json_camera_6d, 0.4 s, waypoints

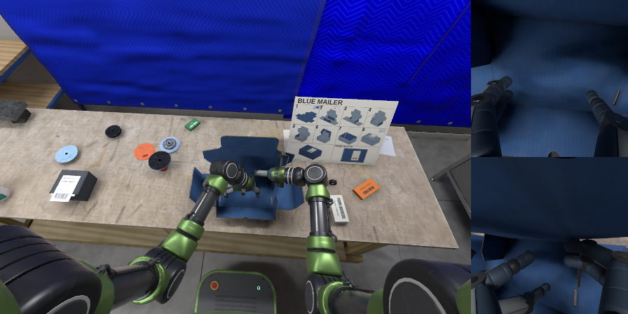R 125 63 912, -35 -2 94, 93 4 35, 40, tips 0 -29 129, 12 28 131, -12 27 130. L 28 158 921, -2 50 87, 100 6 -1, 116, tips 0 67 146, 12 -66 147, -12 -66 147. Base. Head 3 57. Camera 1792, 0 -54 -84
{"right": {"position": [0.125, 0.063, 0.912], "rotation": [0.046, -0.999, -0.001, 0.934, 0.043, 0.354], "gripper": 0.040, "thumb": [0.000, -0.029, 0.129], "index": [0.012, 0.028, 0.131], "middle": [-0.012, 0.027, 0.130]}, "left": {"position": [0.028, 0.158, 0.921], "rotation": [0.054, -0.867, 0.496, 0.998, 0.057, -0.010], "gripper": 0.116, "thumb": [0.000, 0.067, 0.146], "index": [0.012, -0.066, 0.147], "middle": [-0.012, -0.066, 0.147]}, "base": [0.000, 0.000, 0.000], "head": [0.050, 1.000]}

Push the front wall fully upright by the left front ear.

{"right": {"position": [0.124, 0.067, 0.918], "rotation": [0.053, -0.999, 0.001, 0.929, 0.050, 0.367], "gripper": 0.044, "thumb": [0.000, -0.030, 0.130], "index": [0.012, 0.028, 0.131], "middle": [-0.012, 0.035, 0.134]}, "left": {"position": [0.024, 0.143, 0.891], "rotation": [0.061, -0.895, 0.441, 0.997, 0.036, -0.065], "gripper": 0.084, "thumb": [0.000, 0.050, 0.146], "index": [0.012, -0.049, 0.147], "middle": [-0.012, -0.049, 0.147]}, "base": [0.000, 0.000, 0.000], "head": [0.050, 1.000]}
